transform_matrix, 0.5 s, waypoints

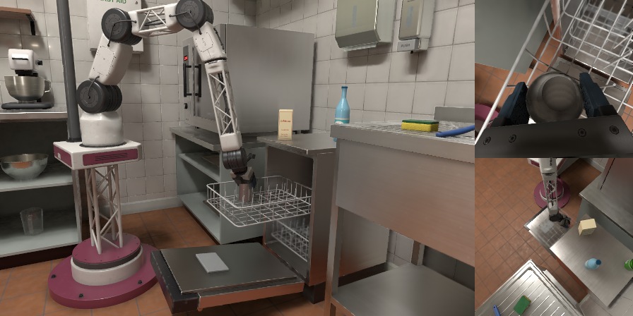R 518 -496 519, 60 22 -77, 35 -94 0, 69. Camera -487 -1584 951, 64 74 -20, 76 -65 1
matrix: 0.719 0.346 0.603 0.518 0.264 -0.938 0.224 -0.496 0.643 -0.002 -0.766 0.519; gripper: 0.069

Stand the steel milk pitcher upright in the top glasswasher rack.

matrix: 0.720 0.346 0.602 0.519 0.263 -0.938 0.225 -0.496 0.643 -0.003 -0.766 0.519; gripper: 0.082
